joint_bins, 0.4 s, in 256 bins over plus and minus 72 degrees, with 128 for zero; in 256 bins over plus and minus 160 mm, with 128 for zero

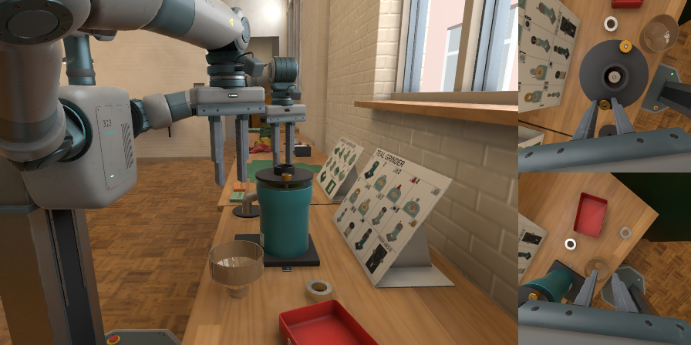R joints 127 51 -106 126 116 -88 133, 449 -245 298, 0 0 -100, -88 -47 0, 34. L joints 103 26 -87 102 -77 95 -165, 571 74 256, 0 0 -100, -89 -46 0, 32. Torso joints 607. Base. Camera 508 -823 449, -1 97 -24, 100 0 -2

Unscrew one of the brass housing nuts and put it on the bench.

128 128 128 128 128 128 128 67 128 128 128 128 128 128 128 64 128 128 128 128
